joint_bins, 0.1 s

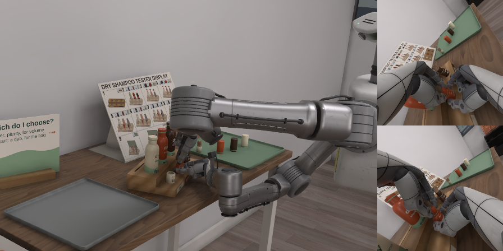R joints 34 -2 -62 81 -51 -107 169, 626 27 882, 97 5 -26, 5 -100 0, 11, tips 16 32 134, 16 70 135, 7 48 68, -11 46 60. L joints 84 52 -96 117 41 -34 36, 628 28 916, 29 3 -96, -35 93 -7, 11, tips 16 -37 134, 26 -66 136, 7 -63 135, -11 -45 61. Torso joints 680. Base. Camera -23 1462 1497, 39 -88 -28, -90 -42 7

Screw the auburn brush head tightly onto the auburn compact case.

128 128 128 128 128 128 128 0 128 128 128 128 128 128 128 128 128 128 128 128 148 125 104 123 157 156 97 0 128 128 128 128 128 128 128 128 128 128 127 127 128 128 128 128
